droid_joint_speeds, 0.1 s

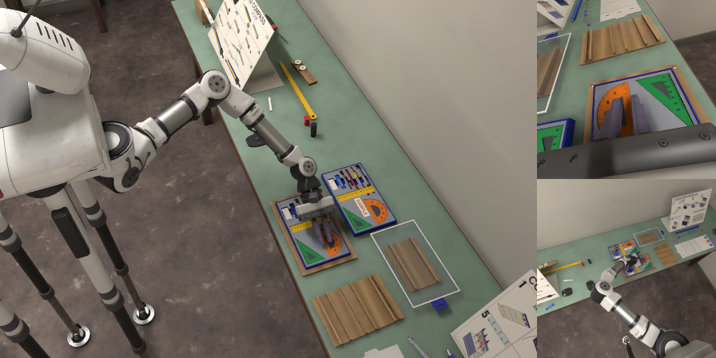R joints -35 97 127 91 1 30 104, 760 -211 813, 0 -82 -57, -100 -1 0, 15. Torso joints 651. Base. Camera 322 -977 2186, 20 59 -78, 94 -34 -1

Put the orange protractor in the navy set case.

[0.00, 0.01, 0.00, 0.01, 0.00, 0.00, 0.00, 0.76, 0.000, 0.000, 0.000, 0.00]
